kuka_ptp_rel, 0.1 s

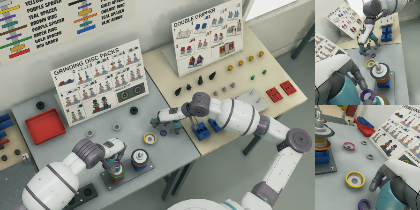R joints 110 72 -68 119 97 -60 3, 643 -243 32, -13 13 -98, 71 71 0, 25, tips 24 26 133, 25 90 135, 9 54 93. L joints 144 53 -86 123 110 -66 16, 563 58 176, -20 0 -98, -50 86 10, 12, tips 25 -34 134, 26 -79 135, 9 -55 79. Torso joints 279. Base. Camera 86 334 1676, 36 -33 -87, -50 -86 11

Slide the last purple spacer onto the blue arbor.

L: PTP_REL {A1 0.00, A2 -0.03, A3 0.00, A4 0.06, A5 -0.06, A6 0.03, A7 0.09}
L: GRIP(0.0)
L: SET_thumb({thumb_x 0.0, thumb_y 2.0, thumb_z 0.6})
L: SET_index({index_x -0.2, index_y -0.9, index_z 1.0})
